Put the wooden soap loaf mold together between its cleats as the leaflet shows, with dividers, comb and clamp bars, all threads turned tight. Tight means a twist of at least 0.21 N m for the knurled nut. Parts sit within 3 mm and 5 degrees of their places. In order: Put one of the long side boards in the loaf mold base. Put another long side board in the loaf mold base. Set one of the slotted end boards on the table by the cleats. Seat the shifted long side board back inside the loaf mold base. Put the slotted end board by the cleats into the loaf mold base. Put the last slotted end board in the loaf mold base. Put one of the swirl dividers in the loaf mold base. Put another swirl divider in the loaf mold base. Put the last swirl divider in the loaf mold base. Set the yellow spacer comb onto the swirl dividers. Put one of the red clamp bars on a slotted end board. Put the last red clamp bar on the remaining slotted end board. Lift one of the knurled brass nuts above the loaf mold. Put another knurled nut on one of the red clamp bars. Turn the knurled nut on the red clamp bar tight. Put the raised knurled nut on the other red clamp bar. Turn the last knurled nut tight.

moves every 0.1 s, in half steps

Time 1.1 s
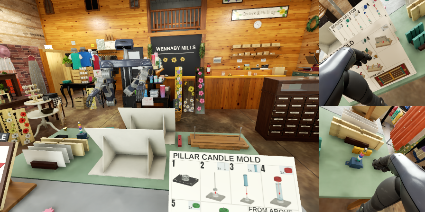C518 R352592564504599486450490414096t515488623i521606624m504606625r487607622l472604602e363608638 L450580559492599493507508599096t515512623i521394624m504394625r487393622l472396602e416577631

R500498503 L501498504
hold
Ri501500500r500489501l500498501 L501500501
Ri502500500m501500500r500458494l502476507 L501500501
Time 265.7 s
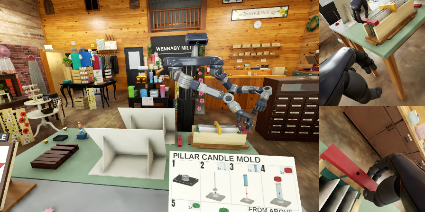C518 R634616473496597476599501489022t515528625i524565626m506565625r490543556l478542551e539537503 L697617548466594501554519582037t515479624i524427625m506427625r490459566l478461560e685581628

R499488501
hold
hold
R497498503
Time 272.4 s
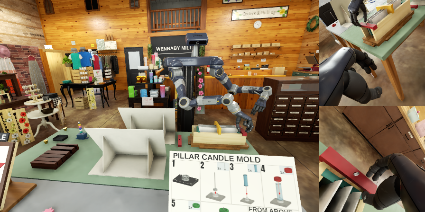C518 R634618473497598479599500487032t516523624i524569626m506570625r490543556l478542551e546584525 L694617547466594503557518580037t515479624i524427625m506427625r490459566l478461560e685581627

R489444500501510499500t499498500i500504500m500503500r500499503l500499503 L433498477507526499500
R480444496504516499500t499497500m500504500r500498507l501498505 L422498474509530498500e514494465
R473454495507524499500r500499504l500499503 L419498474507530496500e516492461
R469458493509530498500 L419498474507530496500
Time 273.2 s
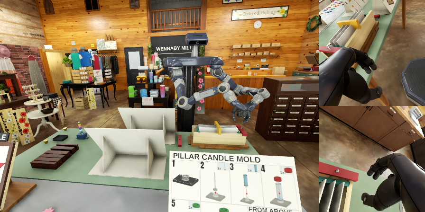C518 R623598471496600491587499452039t515520624i523574626m506574625r490541564l478540557e543583523 L661617536479594527588505548037t515479624i524427625m506427625r490459566l478461560e689580608

R465466494507532496500r500500502 L424500477505528493500e504488434
R466464493509532495500 L434500482502524496500e498492442
R466466493509530495500l501499501 L451498485500518497500
R472472496506524495500 L472498493501510499500
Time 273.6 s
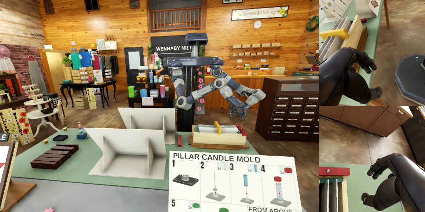C518 R616591469499600498573500432039t515520624i523574626m507574625r490541566l478540559e542582522 L648617532489594532595500531037t515479624i524427625m506427625r490459566l478461560e689578596

R479480498503518497500
R487488501501510499500
hold
hold
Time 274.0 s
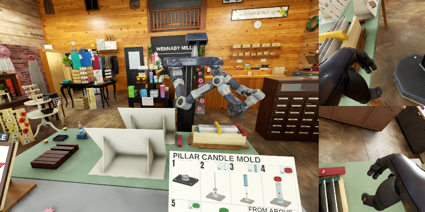C518 R614588469501600500567499426039t515520624i523574626m507574625r490541566l479539560e542582522 L646617532489594533596500529037t515479624i524427625m506427625r490459566l478461560e689578594

hold
R499498501
hold
R499492501e499490496 L499492501e501492499
R499480501e499478496 L499478501e501478499
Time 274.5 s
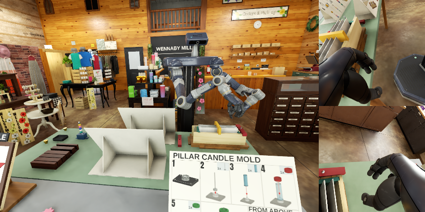C518 R614587468500600500567500426039t515520624i523574626m507574625r490541566l479539560e541581521 L647616532489594533595500530037t515479624i524427625m506427625r490459566l478461560e689577594

R497464503e500464497 L497464503e500466497
R497452503e503456497 L497454503e500458497
R497446503e503452494 L497448503e502456496
R497454503e502456496 L499452501e502458496
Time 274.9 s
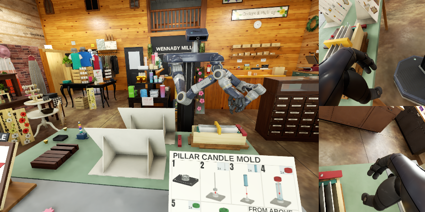C518 R614577469500600500567499426039t515520624i523574626m507574625r490541566l479539560e542572521 L646606532489594533596500530037t515479624i524427625m506427625r490459566l478461560e690569594

R499460501e501460499 L499460501e500460497
R499462501e501460501 L499462501e500460497
R499460501e500458500 L499462501e499460499
R497460503e500458500 L497460503e499460499
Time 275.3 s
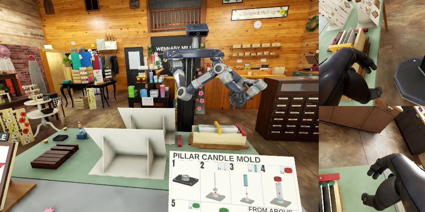C518 R614568469500600500567500426039t515520624i523574626m507574625r490541566l479539560e542564521 L647597532489594533596500530037t515479624i524427625m506427625r490459566l478461560e690560594

R496460501e501458499 L497458503e500458497
R496466501e501462501 L497464503e500460497
R497478503e498472504 L497478500e497470497
hold
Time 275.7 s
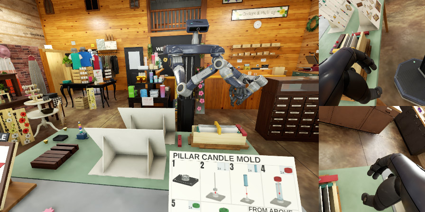C518 R614562469500600500567500426039t515520624i523574626m507574625r490541566l479539560e541556521 L647591532489594533595500530037t515479624i524427625m506427625r490459566l478461560e689552595

hold
hold
hold
hold
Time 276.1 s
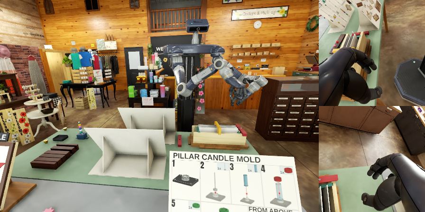C518 R614562469500600500567500426039t515520624i523574626m507574625r490541566l479539560e541556521 L646591532489594533596500530037t515479624i524427625m506427625r490459566l478461560e689552594

B501498499
B502493495
B505484490
B508474485
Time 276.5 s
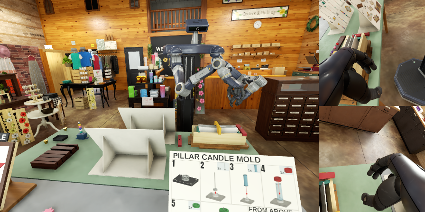C518 R608562466500600499566500425039t515520624i523574626m507574625r490541566l479539560e537556520 L642591528490594533596501528037t515479624i524427625m506427625r490459566l478461560e686552591

L489498497 B510465480
B512458474
B513451470
B515445467
